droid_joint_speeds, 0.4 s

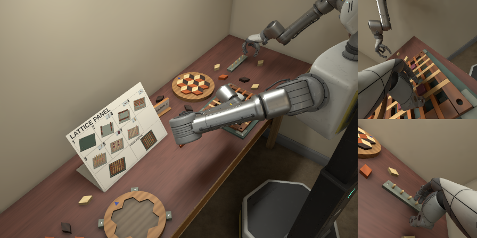R joints 84 60 -124 93 20 -21 99, 724 -293 889, 5 -4 -100, 97 25 4, 42, tips 14 21 134, 26 80 136, 7 79 135, -11 44 72. L joints 44 61 -83 133 35 -37 18, 432 100 852, 6 -5 -100, -25 97 -7, 25, tips 14 -22 134, 16 -80 136, 7 -47 76, -11 -46 66. Torso joints 772. Base. Camera -310 999 1966, 57 -41 -71, -60 -80 -2

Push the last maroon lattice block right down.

[-0.15, -0.34, -0.01, -0.70, 0.17, 0.32, -0.11, 0.78, 0.002, 0.029, -0.007, -0.001, -0.024, -0.005, 0.000, -0.019, -0.006, 0.000, 0.000, -0.005, -0.06, 0.11, -0.02, 0.01, -0.01, 0.10, -0.07, 0.79, 0.001, -0.007, 0.001, 0.000, 0.004, 0.000, 0.000, 0.001, 0.006, 0.000, 0.005, 0.007, 0.013, 0.000, 0.000, 0.000]
